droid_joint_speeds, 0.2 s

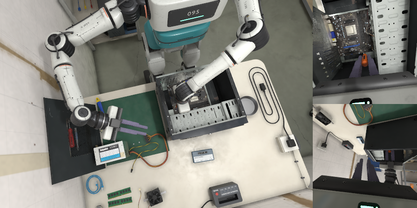R joints 80 77 -80 87 141 -60 -70, 531 -305 1020, 36 77 -53, -91 42 0, 16. L joints 108 -16 -126 71 -56 60 161, 433 -106 854, 1 0 -100, 100 -2 1, 20. Torso joints 347. Base. Camera 609 -260 1802, -22 5 -97, 25 97 -1

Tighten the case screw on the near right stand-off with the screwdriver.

[0.00, 0.00, 0.00, 0.00, 0.00, 0.00, 0.00, 0.88, 0.01, 0.01, 0.02, -0.02, 0.01, 0.03, -0.02, 1.00, 0.000, 0.000, 0.000, 0.00]
